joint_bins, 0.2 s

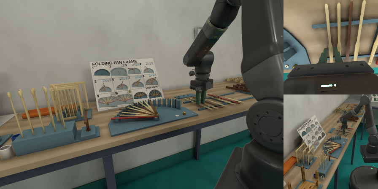R joints 32 27 102 0 50 -8, 366 -267 19, 0 0 -100, -40 -91 0, 21. Torso joints 334. Base. Camera 97 425 266, 70 -67 -27, -70 -71 -6

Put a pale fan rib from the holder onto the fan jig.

128 130 129 128 125 128 49 128 128 128 128
